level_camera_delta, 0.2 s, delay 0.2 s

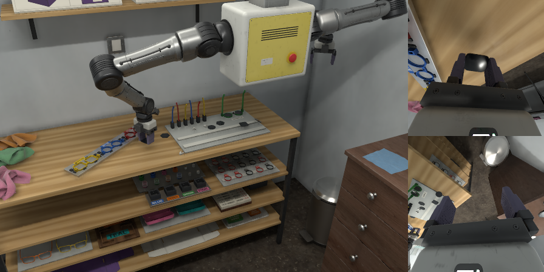R 608 653 1862, 0 100 0, 98 0 -18, 94. L -260 893 1477, 0 100 0, 82 0 -57, 41. Base. Camera 959, 0 51 86, 100 0 0

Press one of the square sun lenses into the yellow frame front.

R500500500 L395500443500498500496 B500500500
